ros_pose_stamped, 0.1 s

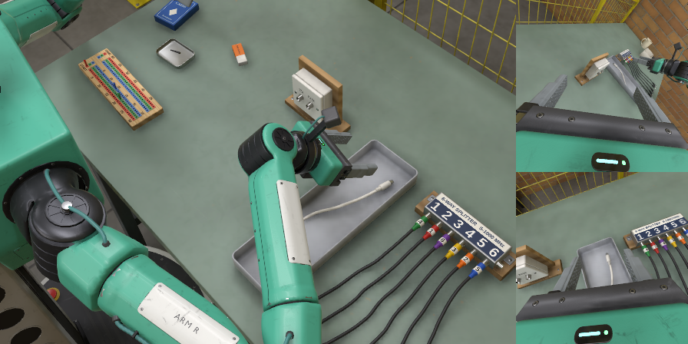R 555 -314 1000, 80 -5 -60, -7 -100 0, 70. L 501 129 1096, 50 -78 -39, -67 -63 40, 110. Camera 112 -855 1950, 24 52 -82, 84 -53 -9
right_pose: {position: {x: 0.5548, y: -0.3135, z: 0.9996}, orientation: {x: 0.895, y: -0.030, z: 0.445, w: 0.015}}
right_gripper: {position: 0.0696}
left_pose: {position: {x: 0.5007, y: 0.1288, z: 1.0965}, orientation: {x: 0.803, y: -0.227, z: 0.412, w: 0.366}}
left_gripper: {position: 0.1100}

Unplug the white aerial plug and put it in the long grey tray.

right_pose: {position: {x: 0.5525, y: -0.3140, z: 1.0048}, orientation: {x: 0.894, y: -0.030, z: 0.448, w: 0.014}}
left_pose: {position: {x: 0.5010, y: 0.1285, z: 1.0966}, orientation: {x: 0.803, y: -0.227, z: 0.412, w: 0.366}}
